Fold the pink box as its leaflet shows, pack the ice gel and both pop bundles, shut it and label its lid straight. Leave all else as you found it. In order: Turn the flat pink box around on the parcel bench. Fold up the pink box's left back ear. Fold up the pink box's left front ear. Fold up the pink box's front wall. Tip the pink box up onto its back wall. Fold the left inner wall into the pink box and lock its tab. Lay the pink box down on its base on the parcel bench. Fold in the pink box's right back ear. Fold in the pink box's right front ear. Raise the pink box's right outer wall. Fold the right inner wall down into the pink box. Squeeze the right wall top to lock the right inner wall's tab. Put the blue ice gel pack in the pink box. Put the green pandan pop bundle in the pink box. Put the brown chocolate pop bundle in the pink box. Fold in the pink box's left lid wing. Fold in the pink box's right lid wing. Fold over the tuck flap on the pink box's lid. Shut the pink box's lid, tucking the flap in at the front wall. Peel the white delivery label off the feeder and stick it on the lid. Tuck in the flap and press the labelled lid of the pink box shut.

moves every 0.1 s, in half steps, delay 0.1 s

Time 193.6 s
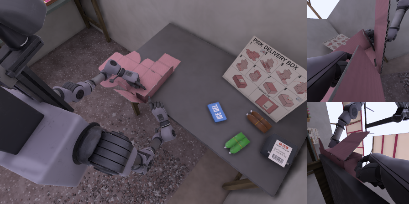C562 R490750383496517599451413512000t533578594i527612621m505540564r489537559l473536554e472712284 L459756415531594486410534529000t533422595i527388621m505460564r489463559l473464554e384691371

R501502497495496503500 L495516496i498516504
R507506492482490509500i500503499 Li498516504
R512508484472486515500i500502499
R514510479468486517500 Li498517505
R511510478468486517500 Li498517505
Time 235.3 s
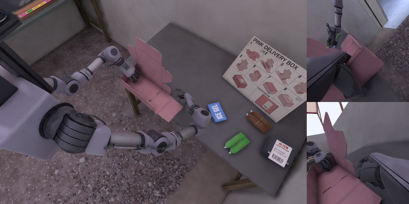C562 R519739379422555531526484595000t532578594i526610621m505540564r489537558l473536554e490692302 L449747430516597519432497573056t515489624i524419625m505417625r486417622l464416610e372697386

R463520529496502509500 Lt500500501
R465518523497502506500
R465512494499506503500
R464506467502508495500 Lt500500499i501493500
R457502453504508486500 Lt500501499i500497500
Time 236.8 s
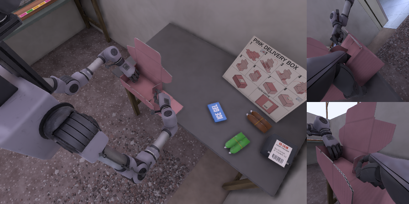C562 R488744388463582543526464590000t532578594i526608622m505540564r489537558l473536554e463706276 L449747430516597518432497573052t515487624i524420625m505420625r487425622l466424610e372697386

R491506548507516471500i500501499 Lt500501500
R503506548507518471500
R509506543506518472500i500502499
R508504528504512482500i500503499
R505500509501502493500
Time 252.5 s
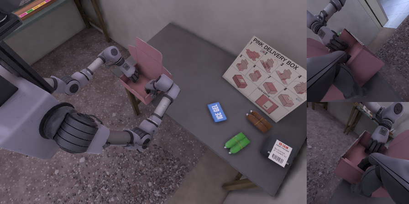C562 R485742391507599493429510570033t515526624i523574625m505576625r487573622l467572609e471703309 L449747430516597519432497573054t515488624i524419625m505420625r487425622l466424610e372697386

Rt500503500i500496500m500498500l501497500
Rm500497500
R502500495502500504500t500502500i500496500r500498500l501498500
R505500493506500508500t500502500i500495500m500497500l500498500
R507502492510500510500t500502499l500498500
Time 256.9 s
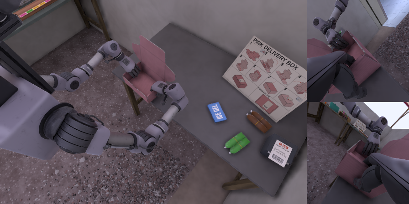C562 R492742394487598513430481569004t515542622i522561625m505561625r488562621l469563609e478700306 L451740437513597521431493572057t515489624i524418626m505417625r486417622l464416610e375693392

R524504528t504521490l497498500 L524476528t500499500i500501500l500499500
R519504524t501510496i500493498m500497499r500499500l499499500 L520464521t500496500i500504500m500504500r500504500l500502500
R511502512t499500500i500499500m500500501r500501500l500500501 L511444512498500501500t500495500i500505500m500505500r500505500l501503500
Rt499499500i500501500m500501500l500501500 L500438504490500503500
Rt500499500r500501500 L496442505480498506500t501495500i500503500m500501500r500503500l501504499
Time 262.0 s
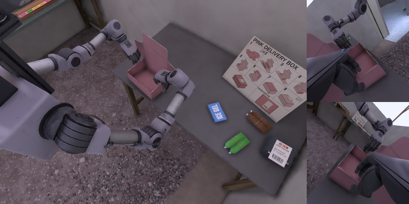C562 R499718397499599516433487573037t515522625i523574626m505574626r487573622l466574610e485696305 L454717446507600500433505574032t515477624i523430625m505430626r487430622l467429609e382671410

R497452515539510497500t500476499i502521499m500518500
R496450514538510498500m500513498r499512499l498510497
R496450514537512501500
R498448513538514503500m500504499
R497446511536514504500
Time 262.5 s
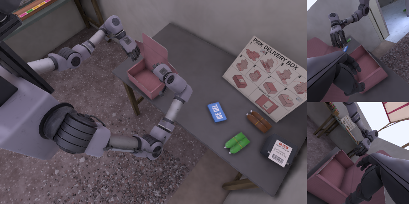C562 R499705402504588548440464571089t515495624i525598625m505598625r485599622l462595607e484697295 L454714446507600500433505574032t515477624i523430625m505430625r487430622l467429609e382671410

R496444509536514504500
R498444508535516506500
R498444505534518509500
R498444505534518509500
R499442503533518512500
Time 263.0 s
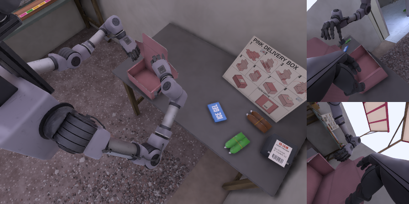C562 R498689405509569572452440564089t515494624i525599625m505599625r485599622l462595607e481699287 L454714446507600500433505574032t515477624i523430625m505430625r487430622l467429609e382671410

R500444500532518513500 L500500500
R501444497531520515500
R501448497529518516500
R499468498519512510500
R500488500
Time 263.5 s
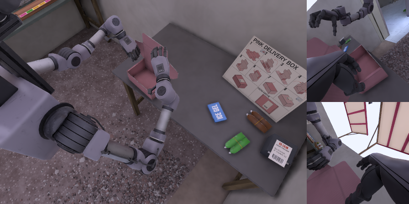C562 R499674405515548586471419550089t515494624i525599625m505599625r485599622l462595607e476702284 L454714445507600500433505574032t515477624i523430625m505430625r487430622l467429609e382671410

hold
hold
B499499501
B495495507
B488486518
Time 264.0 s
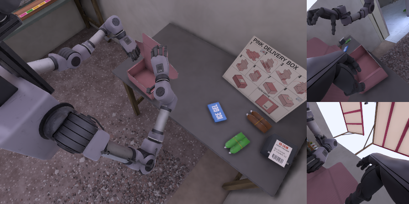C562 R499673405515548587471418550089t515494624i525599625m505599625r485599622l462595607e476702284 L453714445507600500433505574032t515477624i523430625m505430625r487430622l467429609e382671409

B480474532
B473464545
B468456555
B463450563
B462448565
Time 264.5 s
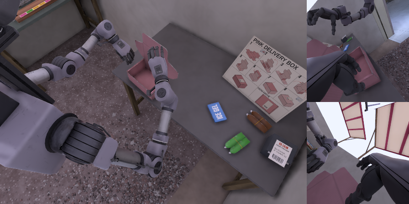C562 R492674402503548588464418545089t515494624i525599625m505599625r485599622l462595607e490702278 L442714436507600501423505563032t515477624i523430625m505430625r487430622l467429609e376671387

B461447565
B463449562
B467455557
B473463547
B479472536
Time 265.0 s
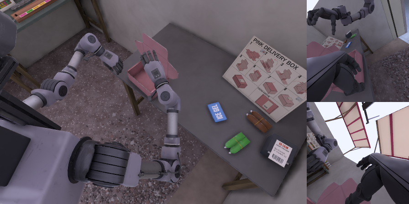C562 R484674395482548586454419536089t515494624i525599625m505599625r485599622l462595607e508702274 L427714415507600503410505543032t515477624i523430625m505430625r487430622l467429609e373671356

B486483522
B494493509
hold
hold
hold
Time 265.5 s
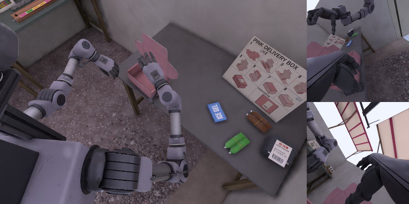C562 R482674394478548585453418534089t515494624i525599625m505599625r485599622l462595607e511702274 L424714412507600503408505540032t515477624i523430625m505430625r487430622l467429609e374671350

hold
hold
hold
hold
R505498502501502502500
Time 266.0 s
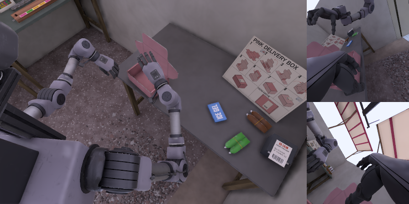C562 R482674394479548585453418534089t515494624i525599625m505599625r485599622l462595607e511702274 L424714412507600503408505540032t515477624i523430625m505430625r487430622l467429609e374671350

R516492509503506505500
R534484518506514511500
R553476524507520517500
R572474530507528521500
R596476535506536524500
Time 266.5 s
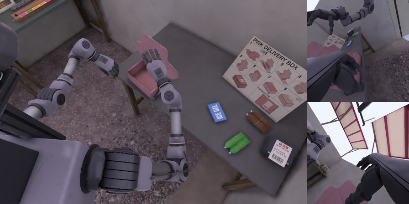C562 R491670398484542589464413535089t515494624i525599625m505599625r485599622l462595607e513701275 L424714412507600503408505540032t515477624i523430625m505430625r487430622l467429609e374671350

R619480536506546528500
R638492533503552530500
R657508527498560535500e504496512
R670528516492564536500e505496513
R674552503484566538500
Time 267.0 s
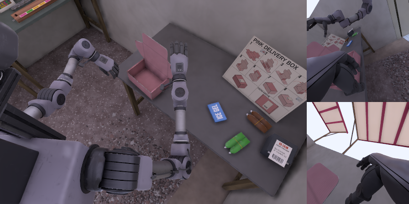C562 R527668405513540591506408540089t515494624i525599625m505599625r485599622l462595607e515699278 L425714412507600503408505540032t515477624i523430625m505430625r487430622l467429609e374671350

R672574488477568537500
R667596470469570539500
R647610453463566540500
R627624437455562542500
R601626426452556541500
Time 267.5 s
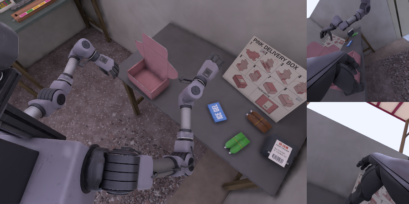C562 R572695394538573556565435540089t515494624i525599625m505599625r485599622l462595607e519696281 L424714412507600503408505540032t515477624i523430625m505430625r487430622l467429609e374671350

R570620420451550540500
R550616415449544541500
R527600418453534539500
R512582424457528534500
R500566432463522529500
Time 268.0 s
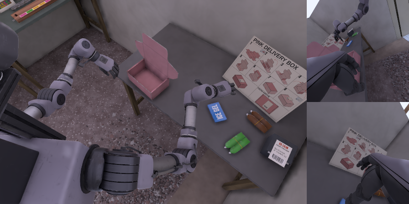C562 R583723372519598510593478530089t515494624i525599625m505599625r485599622l462595607e521694283 L425714412507600503408505540032t515477624i523430625m505430625r487430622l467429609e374671350

R494550446470516525500
R493534461478510518500
R496518475486506512500
hold
R499502498496502502500
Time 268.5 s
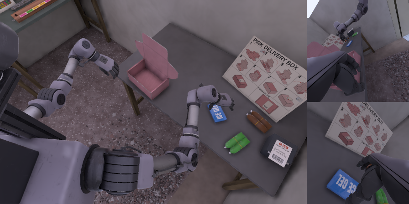C562 R581731362505600493597497523089t515494624i525599625m505599625r485599622l462595607e522693284 L424714412507600503408505540032t515477624i523430625m505430625r487430622l467429609e374671350

hold
hold
R500530500
R503562501
R501578502
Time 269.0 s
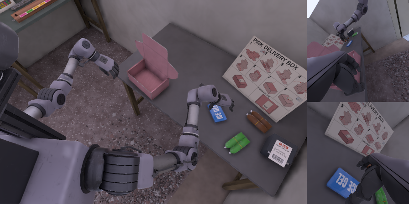C562 R581735362504600492597498523089t515494624i525599625m505599625r485599622l462595607e519695286 L425714412507600503408505540032t515477624i523430625m505430625r487430622l467429609e374671350

R501572502
R501558502
R501538502
R500516500
hold
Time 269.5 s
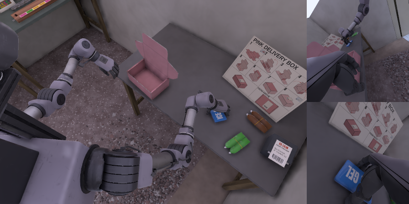C562 R581749362504600492597498523091t514493624i525599625m505599625r485599622l462595607e515696288 L424714412507600503408505540032t515477624i523430625m505430625r487430622l467429609e374671350

R498506496t501502501
Rt501504501i500498500m500498500r500499500l501498501
Rt501508500i500495500m500494500r500496500l501495502
Rt501511500i499491500m500491500r501492500l502492503
Rt501514500i499489500m500489500r501490500l502490502
Rt501515501i499487500m500489500r501489500l502489501
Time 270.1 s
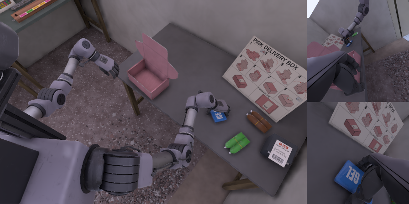C562 R581749363504600492597498523078t514498624i525592625m505591625r485592622l464587610e515696288 L425714412507600503408505540032t515477624i523430625m505430625r487430622l467429609e374671350

Rt501515500i499487500m500488500r501489500l502490500
Rt501503500i499487500m500501500r501489500l501497499
Rt501507501i500499500m500500499r500500499l500502500
Rt501514501i500497500m500499500r500500499
Rt501522500i500494500m500495500r500499499
Rt502523500i499492500r500498500
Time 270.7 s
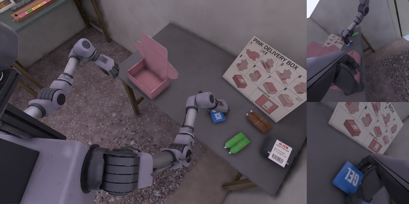C562 R581749363504600492597498523070t514501624i524586625m505586625r486586621l465582610e516696288 L425714412507600503408505540032t515477624i523430625m505430625r487430622l467429609e374671350

hold
Ri499491500m500495499r500497500l500499500
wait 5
R498494496
R498474496
R501446497
R496428502502496499500
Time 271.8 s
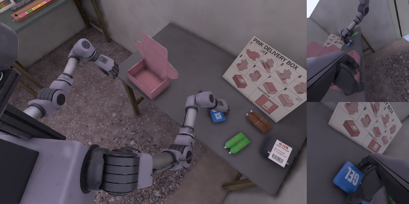C562 R581744362504600492597498523069t515502624i524586625m505587625r486586621l465581610e517696287 L424714412507600503408505540032t515477624i523430625m505430625r487430622l467429609e374671350

R467438502500484500500
R434460499498470501500t500521500m500494500
R412472497498464501500
R409472499500462500500
R411472499500462500500
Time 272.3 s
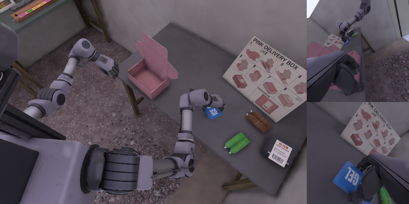C562 R565732362507600493589497545069t514502624i524587625m505587625r486587621l465581610e517698276 L424714412507600503408505540032t515477624i523430625m505430625r487430622l467429609e374671350

R411472499501460502500
R410472498499460503500
R413472499499462503500
R414472500500462500500
R412472501500460500500
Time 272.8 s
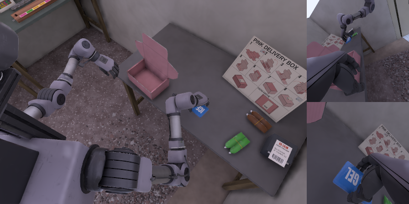C562 R541724363509600496566497575069t514502624i524587625m505587625r486587621l465581610e511703269 L425714412507600503408505540032t515477624i523430625m505430625r487430622l467429609e374671350

R411472502499460503500
R411474507499462503500
R415476518500462500500
R417482531500462500500
R421488544501462502500
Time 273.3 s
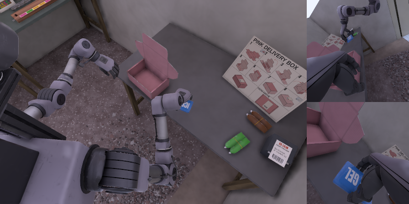C562 R520718367510600499539497592069t514502624i524587625m505587625r486587621l465581610e495709274 L424714412507600503408505540032t515477624i523430625m505430625r487430622l467429609e374671350

R429494554499462503500
R434498562498462501500
R436500568500460500500
R439502569500462500500
R441502568501462502500
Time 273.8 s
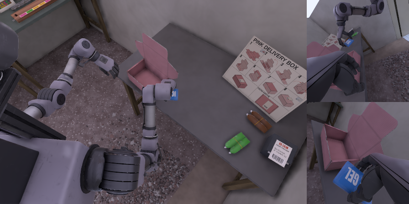C562 R503718383509600501505498600069t514502624i524587625m505587625r486587621l465581610e480709290 L424714412506600503408505540032t515477624i523430625m505430625r487430622l467429609e374671350

R442502569501462502500
R443504571502462499500
R446506569502464499500
R444506570501462502500t500520499i500490500m500493499
R447506571501462502500
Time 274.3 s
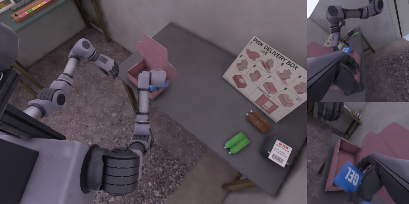C562 R489719402508600505471498596069t514502624i524587625m505587625r486587621l465581610e473702306 L424714412506600503408505540032t515477624i523430625m505430625r487430622l467429609e374671350

R446506574500462500500
R445506572500462500500
R444506573501462502500
R446506569503464501500
R451504565502466499500
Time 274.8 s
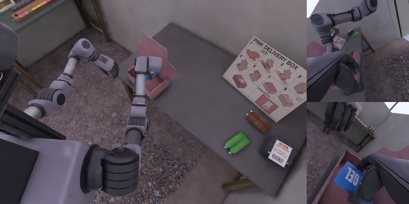C562 R475721421505600507440498580069t513502624i524586625m505587625r486587621l465581610e470690324 L424714412507600503408505540032t515477624i523430625m505430625r487430622l467429609e374671350

R470502541500478500500
R489500517
hold
hold
R503528505
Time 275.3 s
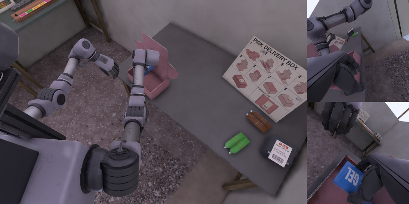C562 R471722427505600507432498574069t513502624i524586625m505587625r486587621l465581610e470684330 L424714412507600503408505540032t515477624i523430625m505430625r487430622l467429609e374671350

R505556513
R505574509
R505572504
R504574503
R504566503
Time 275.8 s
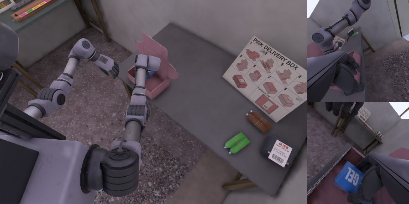C562 R472739428505600507433498574069t513502624i524586625m505587625r486587621l465581610e471682331 L424714412507600503408505540032t515477624i523430625m505430625r487430622l467429609e374671350

R504548503
R503530501
R501518502
R501516502t501515500i500493500m500495499r500498501
Rt500505500i500498500m500498500r500499500
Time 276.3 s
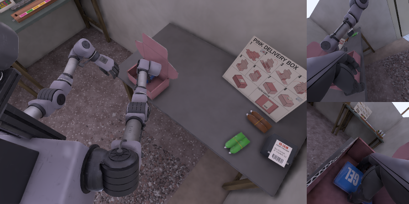C562 R472748429505600507433498574069t513502624i524586625m505587625r486587622l465581610e472679333 L424714412507600503408505540032t515477624i523430625m505430625r487430622l467429609e374671350

Rt500499500i500501500m500501500r500500499
Rr500501499l500501500
Ri500501500m500501500r500501500l500502500
Rt500499500i500501500m500501500r500502500
Rt500498500i500503500m500503500r500503500l500502500
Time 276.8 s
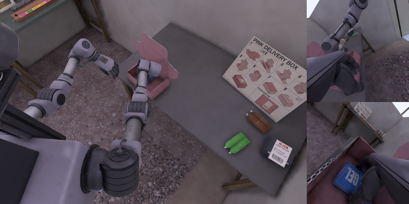C562 R473748429505600507433498574073t513500624i524588625m505588625r485588621l465582610e472679334 L424714412507600503408505540032t515477624i523430625m505430625r487430622l467429609e374671350

Rt501495500i501507500m500507500r499507500l499505500
Rt501497500l498508499
Rt501499501l498507498
Rt501502501l499506498
Rl499505498
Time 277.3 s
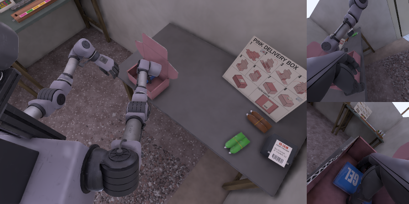C562 R473748429505600507433498574084t514496624i525595625m505595625r485595621l463590609e472679334 L424714412507600503408505540032t515477624i523430625m505430625r487430622l467429609e374671350

R500496500t501502500
R498468501
R498436501
R500418500
R502416499
